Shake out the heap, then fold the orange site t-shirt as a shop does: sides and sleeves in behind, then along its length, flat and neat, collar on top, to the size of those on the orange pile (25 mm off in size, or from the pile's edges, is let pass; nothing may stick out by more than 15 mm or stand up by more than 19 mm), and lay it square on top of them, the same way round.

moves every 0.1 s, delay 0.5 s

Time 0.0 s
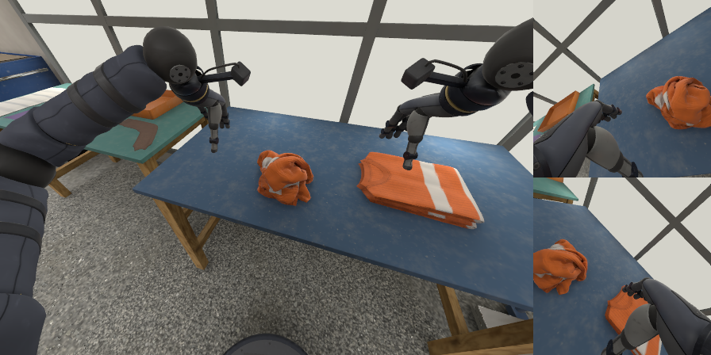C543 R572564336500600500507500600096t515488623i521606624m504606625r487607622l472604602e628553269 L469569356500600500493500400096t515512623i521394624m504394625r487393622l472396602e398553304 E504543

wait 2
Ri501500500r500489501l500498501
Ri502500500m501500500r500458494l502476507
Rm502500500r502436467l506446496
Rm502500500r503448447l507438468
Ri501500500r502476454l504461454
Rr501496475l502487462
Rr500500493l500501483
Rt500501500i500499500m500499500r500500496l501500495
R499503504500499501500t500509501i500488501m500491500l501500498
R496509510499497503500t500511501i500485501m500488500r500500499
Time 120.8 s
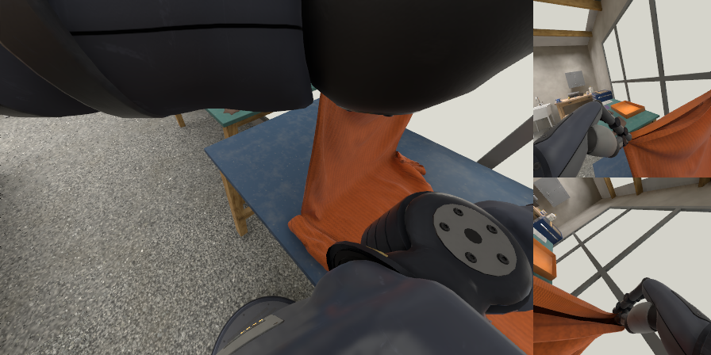C550 R613527388515567572484429569000t514542625i523549625m507551626r490543556l478542551e626554271 L521527318533573560534550420000t512457623i522457623m507446626r490457556l478458551e433512267 E465550

hold
hold
hold
hold
hold
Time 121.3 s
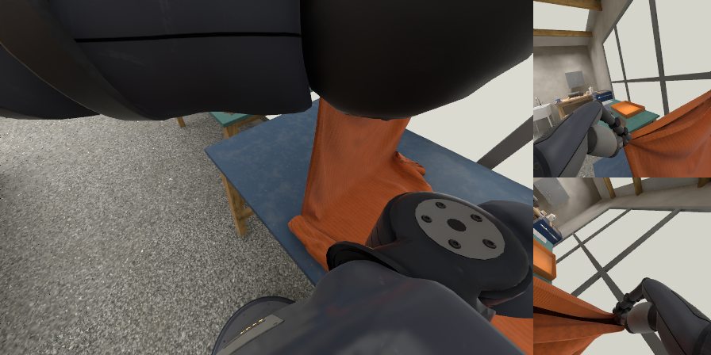C550 R613527388515567573484429569000t514542625i523549625m507551626r490543556l478542551e625546266 L521527318533573560534550420000t512457623i522457623m507446626r490457556l478458551e433512267 E465550

hold
hold
hold
hold
R496504504499500500500 L497505504499500500500e496497496
R493510509498500500500 L493511508e493493493
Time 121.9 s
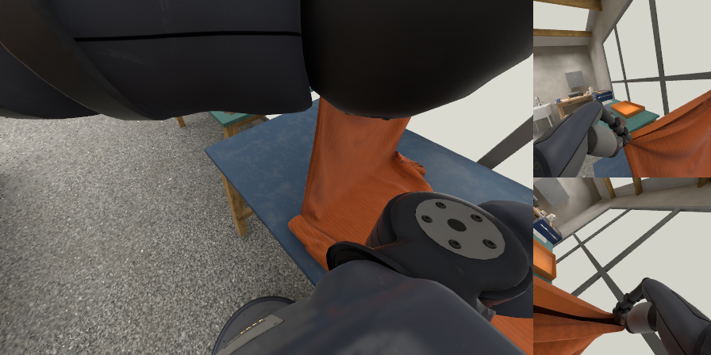C550 R613527388515567572484429569000t514542625i523549625m507551626r490543556l478542551e625546266 L521527318533573560534550420000t512457623i522457623m507446626r490457556l478458551e433512267 E465550

R489517515497500499500 L488516514498500499500e489491490
R486521518497499499500 L485521518497500498500e488490489
R484523519497499499500 L484523519496500498500e489490489
R485523519497500499500 L485523519496500499500e492490490
R485523519497500499500 L485523519497500499500e495490490
R485523520496499499500 L484523519497500499500e494498495
R485524520496499499500 L484523519496500499500e491508503
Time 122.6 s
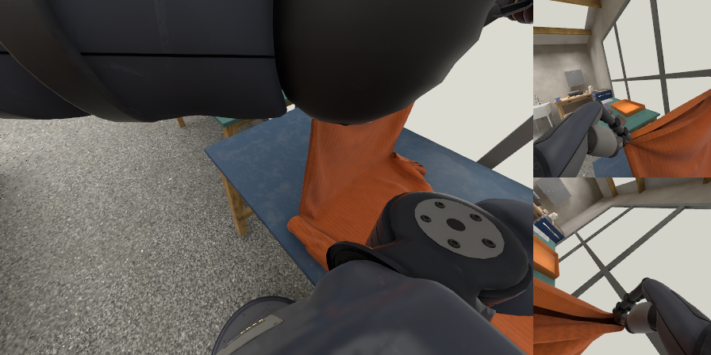C550 R609534394515570570483432571000t514542625i523549625m507551626r490543556l478542551e625546271 L517534323534575557534547419000t512457623i522457623m507446626r490457556l478458551e429509263 E465550

R484524520497499499500 L484523519496500499500e488520511
R485523520497499499500 L484523519497500499500
R485523519496500499500 L484524519497500498500
R485523519497500499500 L485524519497500499500
R485523519497499499500 L485523519497500499500e489530511
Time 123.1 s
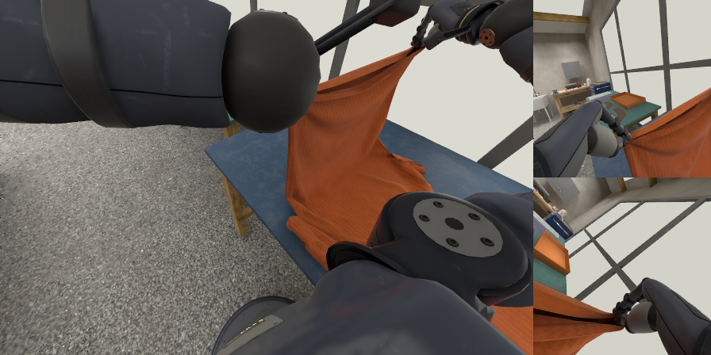C550 R602545403516574566481437575000t514542625i523549625m507552626r490543556l478542551e623547282 L510545332536577553535541416000t512457623i522457623m507446626r490457556l478458551e425507261 E465550

R485524519 L485523519497499499500e487536512
R485524519498499499500 L485524519e488537511
R485523518 L485524519499500500500e491530508
R486523518499499500500 L485524518498500500500e492530506
R486524518499499500500 L485524518e493531505
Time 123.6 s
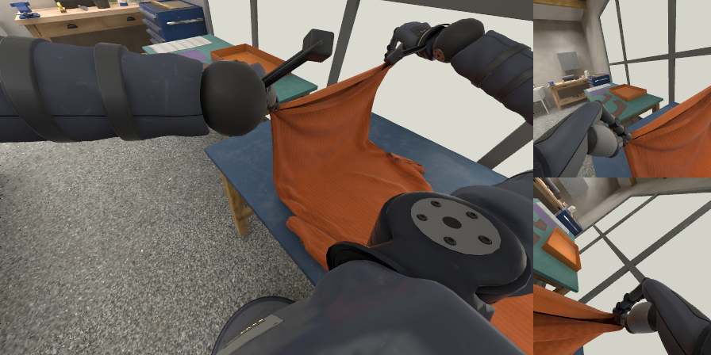C550 R593559414516577561480442579000t514542625i523549625m507552626r490543556l478542551e620549293 L502559343537579548536535414000t512457623i522457623m507446626r490457556l478458551e419520266 E465550

R485524519498499499500 L486524519499499500500e495527504
R485524519498499499500 L485524519498499500500e496530504
R486524519 L486524518498500500500e498530504
R486524518499499500500 L485524518498500500500
R485523518498499499500 L485524519
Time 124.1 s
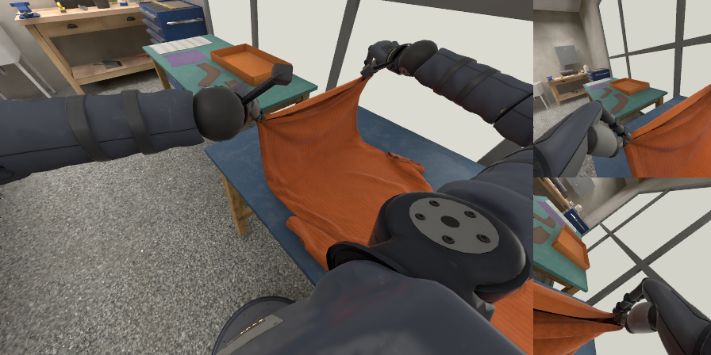C550 R586572424515579559478445580000t514542625i523549625m507552626r490543556l478542551e616552304 L494572353538581544537531412000t512457623i522457623m507446626r490457556l478458551e413538270 E465550

R486524519498499499500 L485524519499500500500e501520502
R486523518 L486523518498500500500
R488518515499499500500 L489519514
R492513510 L492513510e501514500
R496506505 L495506505500499500500e502511501
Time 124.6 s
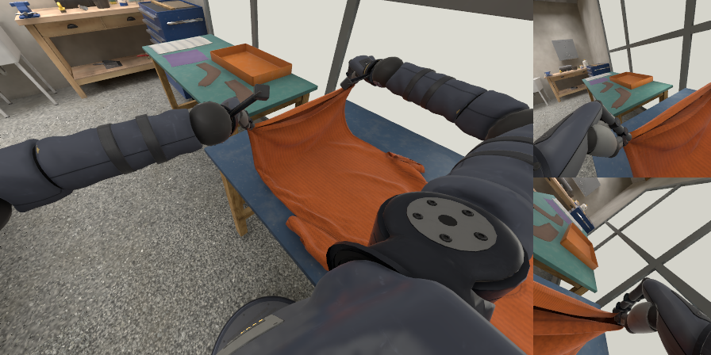C550 R577587435515582556475448582000t514542625i523549625m507552626r490543556l478542551e608556315 L485587364537583542537528411000t512457623i522457623m507445626r490457556l478458551e412551272 E465550

L498501501
L500499499
hold
hold
hold
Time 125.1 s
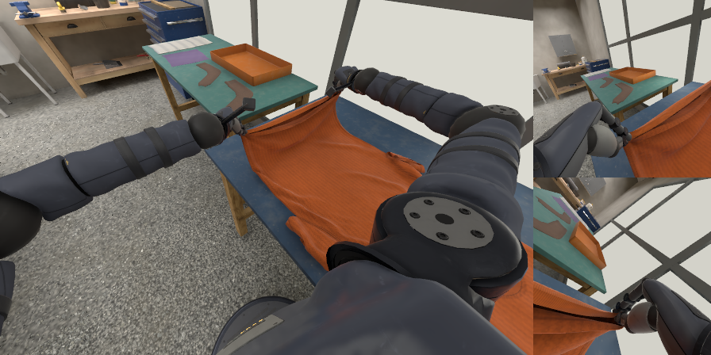C550 R572595442515583555474450583000t514542625i523549625m507552626r490543556l478542551e602559322 L480595371537584540537526411000t512457623i522457623m507445626r490457556l478458551e413559272 E465550

hold
hold
hold
hold
hold
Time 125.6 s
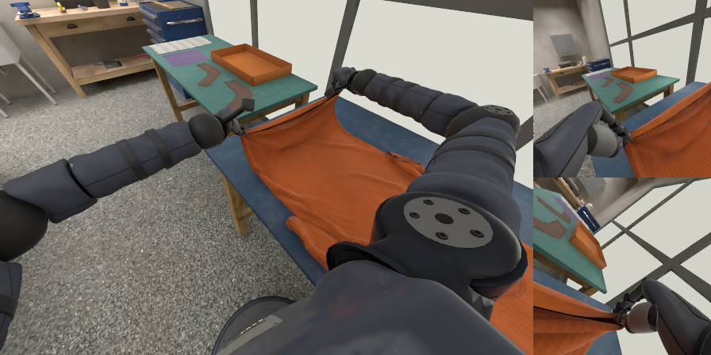C550 R571596442515582555474450583000t514542625i523549625m507552626r490543556l478542551e602559322 L480596371537584540538526411000t512457623i522457623m507445626r490457556l478458551e413560273 E465550

R498504502 L497504502
R496509505500500499500 L495509506
R492515509 L492514510
R490518512 L491518512
R490520513501500500500 L490520513499500501500
R490519513 L490520513e507519501
R490519512501500499500 L490519512
R490519512501501499500 L490519512
R489519513 L490519513
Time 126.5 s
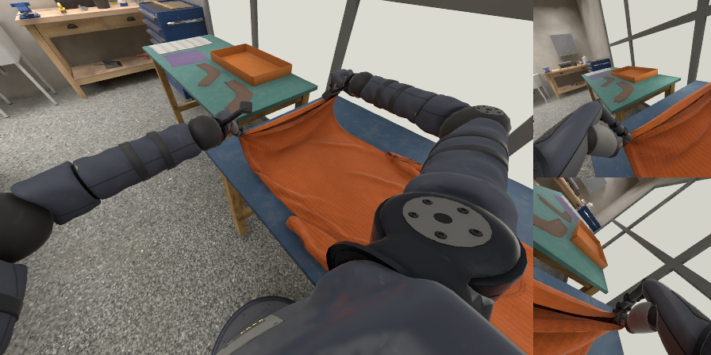C550 R569600445515582555474450583000t514542625i523549625m507552626r490543556l478542551e598562326 L477600374537584540538526411000t512457623i522457623m507445626r490457556l478458551e414563273 E465550

R490519513501500499500 L490520513
R490519513 L489519513500500501500
R490519513 L489518513
R489518513501501500500 L490518513
R489518513502501499500 L489519513500499501500
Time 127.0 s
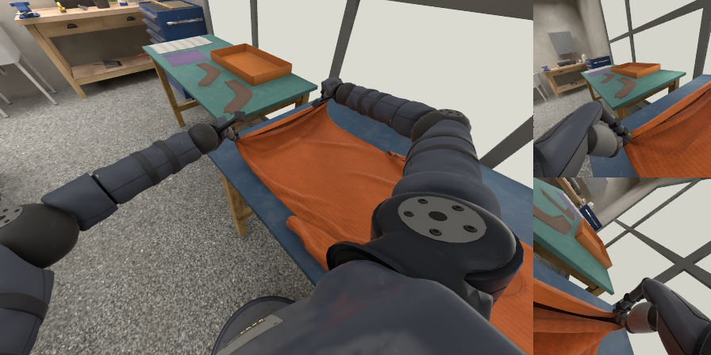C550 R563612453516581556474449582000t514542625i523549625m507552626r490543556l478542551e588568333 L471612382536584539537525411000t512457623i522457623m507445626r490457556l478458551e419571274 E465550

R489519514 L489519514e521511504
R490519514 L490518514e524510504
R491516511 L492515511e523507504
R494510507 L493510507
R497502504501501500500 L496504503
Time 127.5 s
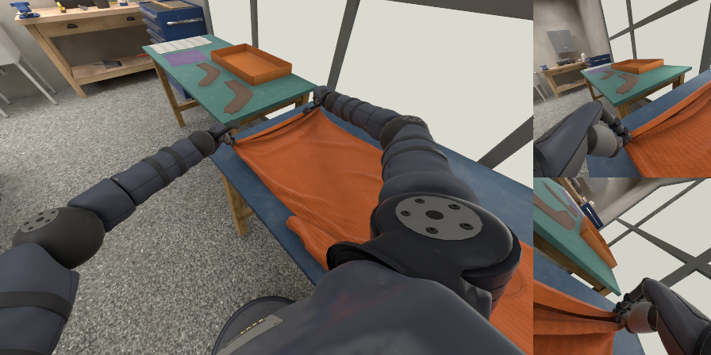C550 R558621460517581557474448581000t514542625i523549625m507552626r490543556l478542551e575576338 L466621389536585539537526411000t512457623i522457623m507445626r490457556l478458551e426575275 E465550

L498501501
hold
hold
hold
hold
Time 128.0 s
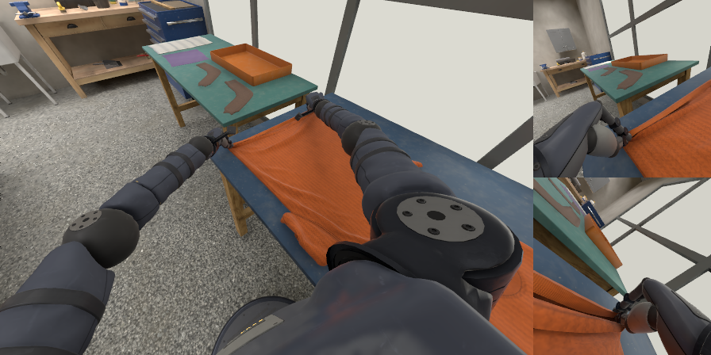C550 R554630465517580557474448581000t514542625i523549625m507552626r490543556l478542551e556580342 L462629394535585539537526411000t512457623i522457623m507445626r490457556l478458551e435579277 E465550

L500500500
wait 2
R501500499 L500500499 B501500500
R501500498 L501500498
R502500498 L501501498 B503500500
R502501497 L502501497 B504500500
R502500497 L502501497 B504500500
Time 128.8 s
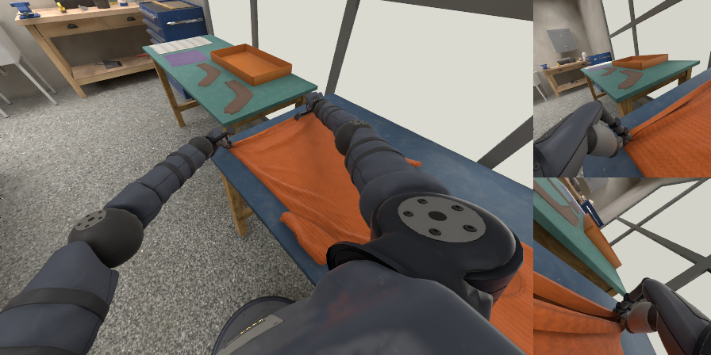C550 R554629465518580558474447581000t514542625i523549625m507552626r490543556l478542551e555580343 L462629395535585539537526411000t512457623i522457623m507445626r490457556l478458551e436579277 E465550

R503500496 L502500496 B505500500
R504500495 L504499494 B506500500
R504500495 L504501494 B507500500
R503501494 L503501494 B507500500
R505500493 L505500493 B508500500
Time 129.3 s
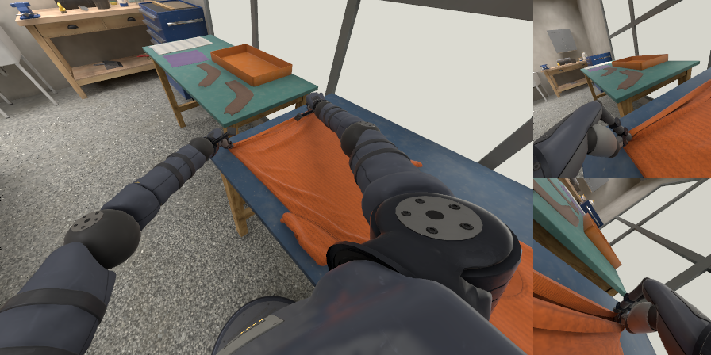C550 R554630464518580558474447581000t514542625i523549625m507552626r490543556l478542551e561581341 L462629393535585539537526411000t512457623i522457623m507445626r490457556l478458551e433579277 E465550

R505500492 L505500493 B509500500
R506500492 L506500492 B510500500
R506501492 L506501492 B510500500
R506500491 L506500491e492499498 B511500500
R507500490 L507500490e492499498 B512500500
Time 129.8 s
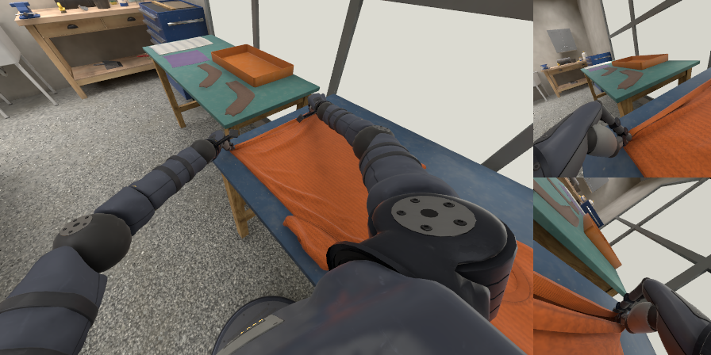C550 R556630461518580558474447581000t514542625i523549625m507552626r490543556l478542551e569582339 L465629390535585539537526411000t512457623i522457623m507445626r490457556l478458551e429581275 E465550

R507500490 L507500490t507469484 B513500500
R507501490 L507501489 B513500500
R508500489 L507500489 B513500500
R508500488e516494493 L508500488 B514500500
R509500488 L508500488 B515500500
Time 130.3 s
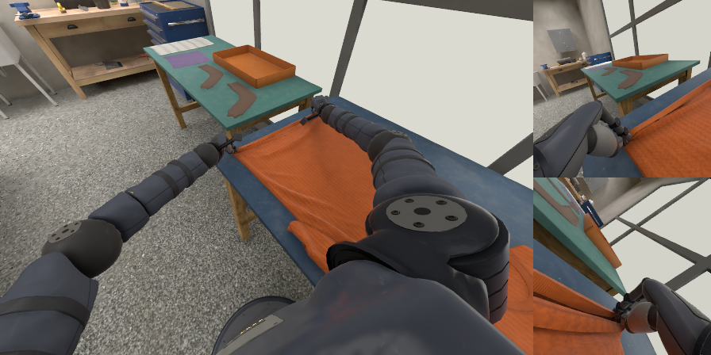C550 R560629457518580558474447581000t514542625i523549625m507552626r490543556l478542551e578582335 L468629386535585540537526411000t512457623i522457623m507445626r490457556l478458551e424581274 E465550

R509501488 L509501488 B515500500
R509501487 L508501488 B515500500
R509500487 L509500487 B516500500
R509500487 L509500487 B516500500
R509501487 L509501487e496501498 B516500500
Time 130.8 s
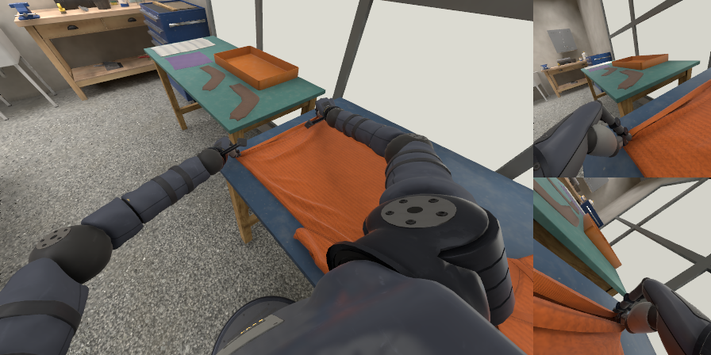C550 R564629451518579558474447581000t514542625i523549625m507552626r490543556l478542551e586580331 L472629380535585540537526411000t512456623i522457623m507445626r490457556l478458551e420584272 E465550

R510500486 L509500486 B517500500
R510500486 L510500486 B517500500
R510500486 L510501486 B517500500
R510500486 L510500486 B517500501
R510500486 L510500485 B518500500
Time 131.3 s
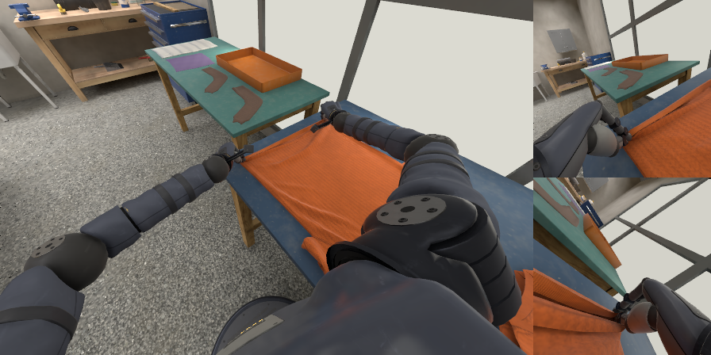C550 R570630443518580558474447581000t514542625i523549625m507552626r490543556l478542551e595578325 L478629372535585540538526411000t512456623i522457623m507445626r490457556l478458551e419586269 E465550

R510501486 L510501486 B518500500
R510500486 L510501486 B518500500
R510500486 L510500486e498500499 B517500500
R510500486 L510500486 B517500500
R510500486 L510500486499500501500 B517500500
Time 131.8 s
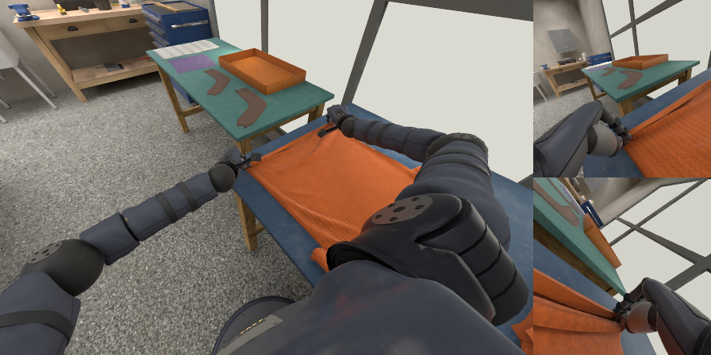C550 R575629436518580558474447581000t514542625i523549625m507552626r490543556l478542551e602572321 L483629365535585540537526411000t512456623i522457623m507445626r490457556l478458551e417589268 E465550

R510500486 L509501486 B517500500
R510501486 L510501486 B517500500
R510500486 L509500486 B517500500
R509500486 L509500487 B517500500
R509500487 L509501487 B516500500
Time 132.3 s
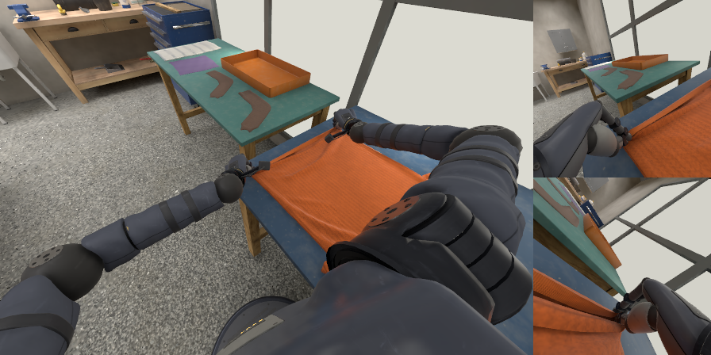C550 R580629428518579558474447581000t514542625i523549625m507552626r490543556l478542551e606564317 L488629358535585540538526411000t512456623i522457623m507445626r490457556l478458551e416590267 E465550

R509501487 L510500487e501502499 B515500500
R509500488 L509500487e501501500 B515500500
R509500488 L508500488e501502500 B515500500
R508500488 L508501489e502504499 B515500500
R508500489 L508500489e502503499 B514500500
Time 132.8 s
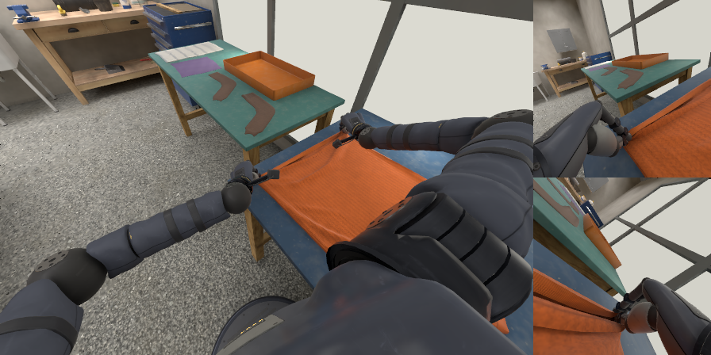C550 R586629420518580558474447581000t514542625i523549625m507552626r490543556l478542551e609555315 L494629349534585539537526411000t513456623i522457623m507445626r490457556l478458551e418593265 E465550

R508501489 L508500489e502503499 B513500500
R508500490 L507500489e502503499 B513500500
R507500490 L507500490e502503499 B512500500
R506500491 L506501491e502503499 B512500500
R506500491 L506501491e502503499 B511500500
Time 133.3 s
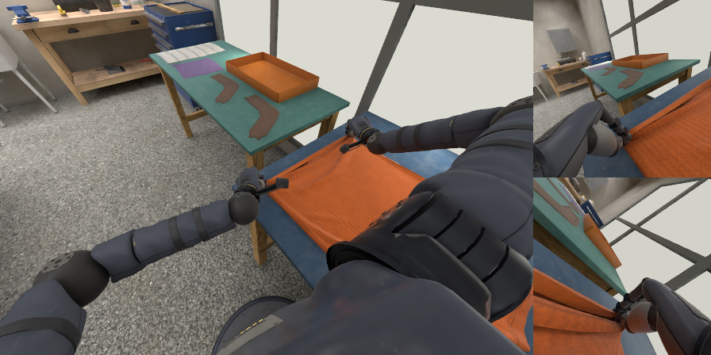C550 R590629414518580558474447581000t514542625i523549625m507552626r490543556l478542551e609548314 L498629343534585539537526411000t513456623i522457623m507445626r490457556l478458551e418594265 E465550

R506500491 L506500491e502502500 B510500500
R506500492 L506500492 B509500500
R505500493 L505500493 B509500500
R504500494 L504500494 B508500500
R504500494 L504500494 B507500500
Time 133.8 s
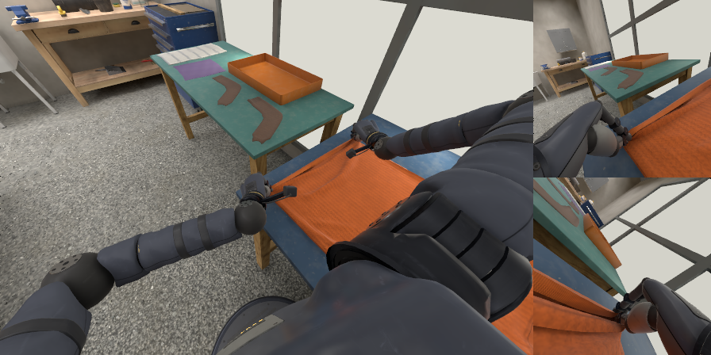C550 R594629409518580558474447581000t514542625i523549625m507552626r490543556l478542551e609543313 L502629338534585539537526411000t513456623i522457623m507445626r490457556l478458551e420596265 E465550

R504500494 L504500494 B507500500
R503500495 L503500495 B506500500
R503501497 L503501496 B505500500
R502500497 L502501497 B504500501
R502500497 L502500497 B503500500
